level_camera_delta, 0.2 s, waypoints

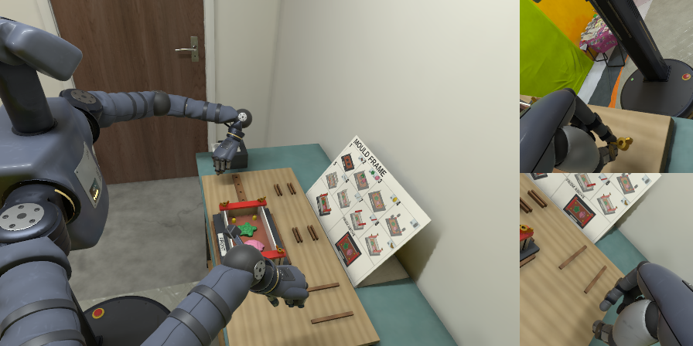R 95 664 397, 1 100 0, 91 0 42, 4, tips 15 33 124, 16 61 125, 6 44 74, -10 40 65, -22 39 60. L -101 778 988, -5 99 -9, 52 10 85, 0, tips 13 -38 124, 17 -51 125, 6 -43 71, -10 -40 63, -20 -37 58. Base. Camera 847, 4 62 79, 100 -7 0

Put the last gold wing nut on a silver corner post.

R500500500500500500501t500500500i499500500m500500499r500500500l500500499 L500478499500500500501t505489496i501512495m500500501r500500500l501500500 B500500500
